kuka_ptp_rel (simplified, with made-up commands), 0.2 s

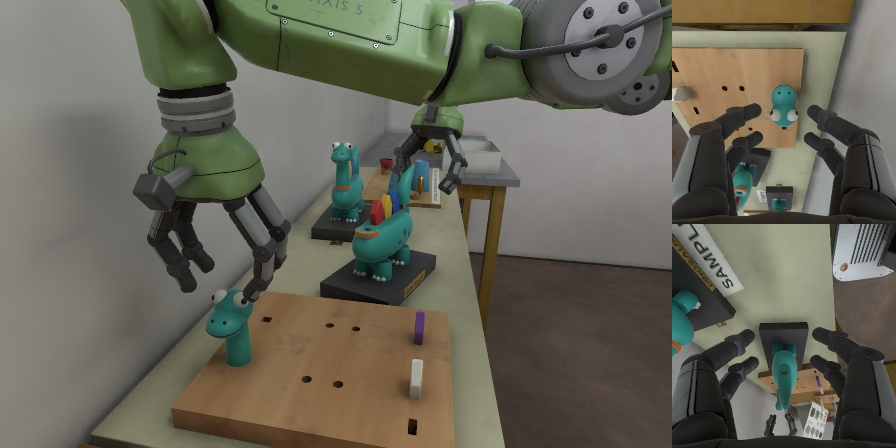R joints -10 -15 74 49 158 124 -22, 507 -25 112, 4 38 -92, -99 11 0, 64, tips 18 -40 146, 18 40 147, -18 40 147, -18 -40 146. L joints 31 37 25 40 58 -134 -147, 584 452 111, 3 -15 -99, 98 21 0, 51, tips 18 33 147, 18 -33 147, -18 -33 146, -18 33 147. Torso joints 766. Base. Camera 318 756 299, 41 -85 -33, -90 -44 1

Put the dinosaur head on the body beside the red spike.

R: PTP_REL {A1 -0.18, A2 0.03, A3 1.16, A4 -0.06, A5 -0.94, A6 1.59, A7 -0.38}
R: GRIP(59.7)
R: SET_thumb({thumb_x 0.0, thumb_y 3.2, thumb_z 0.0})
R: SET_index({index_x 0.0, index_y -2.9, index_z -0.1})
R: SET_middle({middle_x 0.0, middle_y -2.9, middle_z -0.1})
R: SET_ring({ring_x 0.0, ring_y 3.3, ring_z 0.0})
L: PTP_REL {A1 0.09, A2 0.18, A3 -1.56, A4 0.28, A5 -1.27, A6 1.84, A7 -1.50}
L: GRIP(46.7)
L: SET_thumb({thumb_x 0.0, thumb_y -3.2, thumb_z 0.0})
L: SET_index({index_x 0.0, index_y 3.3, index_z 0.0})
L: SET_middle({middle_x 0.0, middle_y 3.0, middle_z 0.1})
L: SET_ring({ring_x 0.0, ring_y -3.0, ring_z 0.2})
